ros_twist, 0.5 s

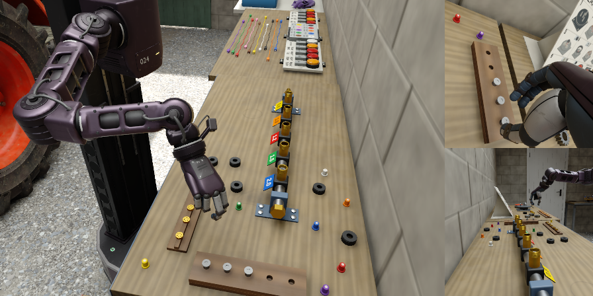R 536 -353 987, -1 0 -100, 90 -43 -1, 29, tips 12 19 104, 20 60 105, 5 60 105, -9 34 55, -18 33 50. Base. Camera 783 -764 1495, -38 71 -60, 88 48 0

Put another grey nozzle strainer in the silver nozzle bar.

twist: {linear: {x: 0.168, y: -0.047, z: -0.103}, angular: {x: 0.00, y: -0.01, z: 0.04}}
gripper: {position: 0.029}
thumb: {thumb_x: 0.000, thumb_y: 0.000, thumb_z: 0.000}
index: {index_x: 0.000, index_y: 0.000, index_z: 0.000}
middle: {middle_x: 0.000, middle_y: 0.000, middle_z: 0.000}
ring: {ring_x: 0.000, ring_y: 0.000, ring_z: 0.000}
little: {little_x: 0.000, little_y: 0.000, little_z: 0.000}
cmd_vel: {linear: {x: 0.000, y: 0.000}, angular: {z: 0.000}}
